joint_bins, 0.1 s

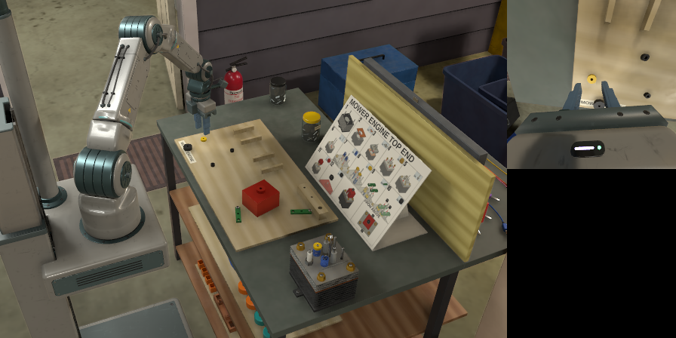R joints -57 53 -12 86 14 43 23, 443 443 774, 0 -1 -100, 28 -96 1, 38. Torso joints 478. Base. Camera -27 -1170 1926, 29 72 -62, 93 -38 0

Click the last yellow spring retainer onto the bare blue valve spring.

128 128 128 128 128 128 128 87 128 128 128 128
